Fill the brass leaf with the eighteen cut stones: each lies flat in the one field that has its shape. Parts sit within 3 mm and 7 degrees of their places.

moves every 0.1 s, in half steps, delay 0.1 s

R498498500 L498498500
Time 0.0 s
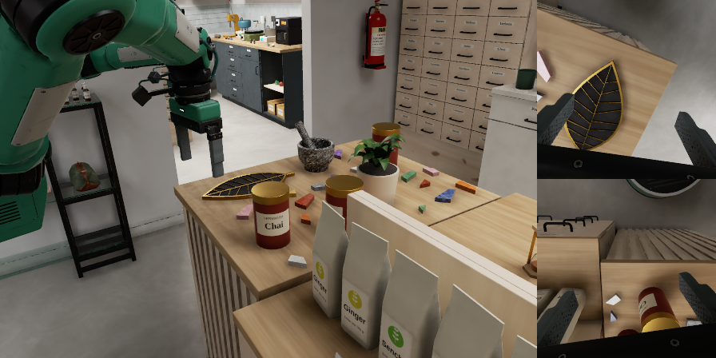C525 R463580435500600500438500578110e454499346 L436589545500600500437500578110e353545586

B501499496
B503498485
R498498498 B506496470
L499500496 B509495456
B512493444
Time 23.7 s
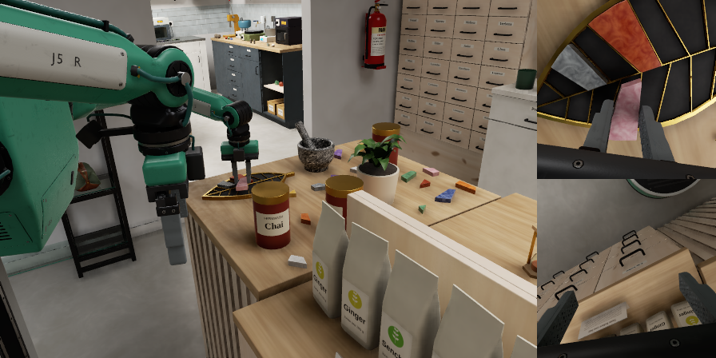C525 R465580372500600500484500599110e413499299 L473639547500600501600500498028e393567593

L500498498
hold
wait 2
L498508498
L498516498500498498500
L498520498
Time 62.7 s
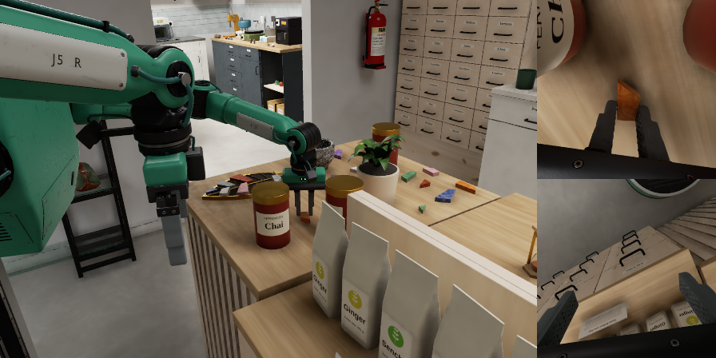C525 R465580371500600500484500599110e413499299 L517641500501600500400501505021e442572556

L450460537498478500500
L425470558498468500500
L407480571500460502500
L401486574500458502500
L400486576500456502500
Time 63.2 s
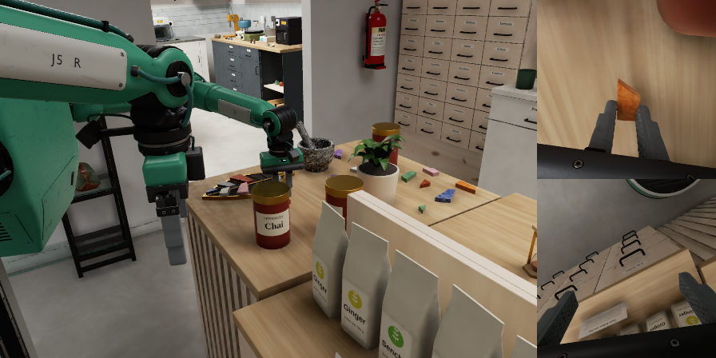C525 R465580372500600500484500599110e413499299 L498634515501600500403501476021e426569574

L400488576500456500500
L399490574500456500500
L399496574500456502500
L400498576500456502500e391484551
L399500574500458502500
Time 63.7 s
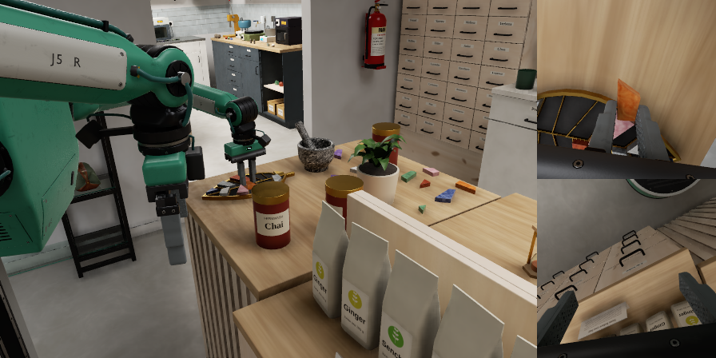C525 R465580372500600500484500599110e413499299 L473632534501600501419501441021e399566591

L403500572500458500500
L412506564500462500500
L428514551500470500500
L451526535500480502500
L475530519500488502500
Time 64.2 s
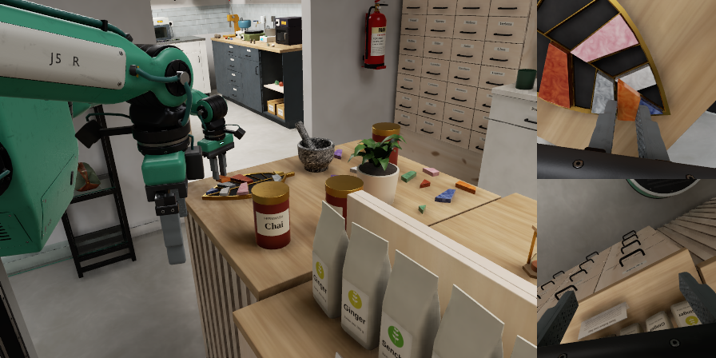C525 R464580372500600500484500599110e413499299 L453636549501600500440501420021e374564597

L491520506
L496506501
hold
hold
hold
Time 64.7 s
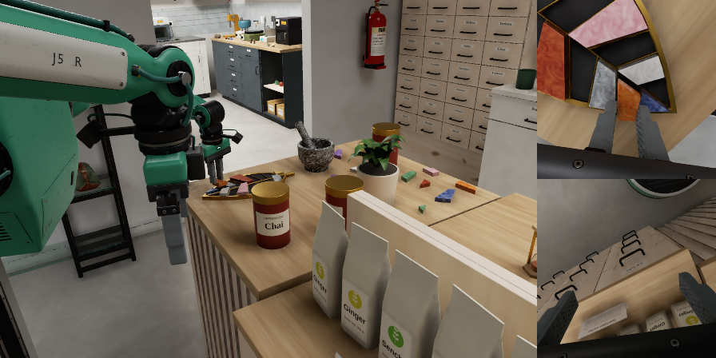C525 R465580372500600500484500599110e413499299 L452638550500600501442501418021e373564597

hold
L500498498
hold
L500498498
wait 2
L498508498
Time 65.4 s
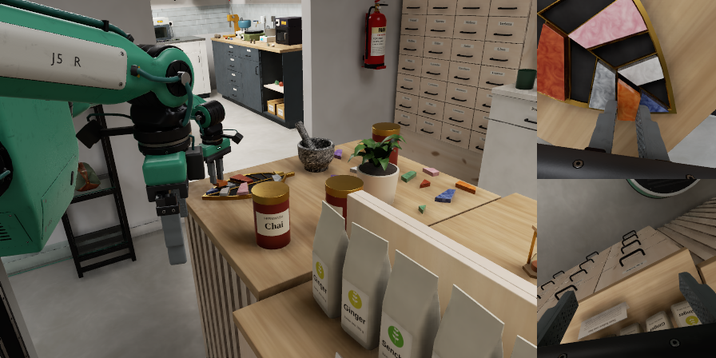C525 R465580372500600500484500599110e413499299 L452638550500600501442501418021e374564597

L498518498502498498500
L498518498
L498512498
hold
L498502498500500500510
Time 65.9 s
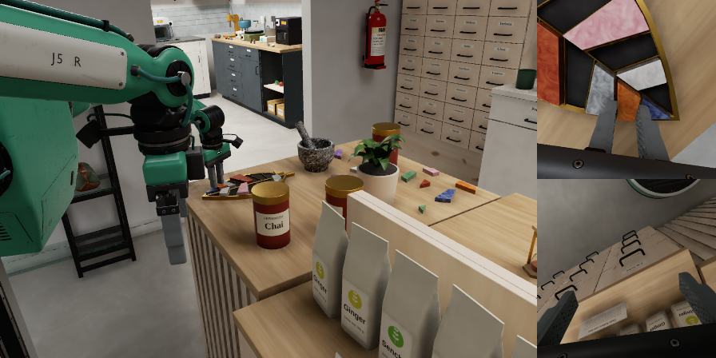C525 R465580372500600500484500599110e413499299 L452642550501600501443502418021e374565597

L498500498500500500509
hold
hold
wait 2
L498470500
L498438500
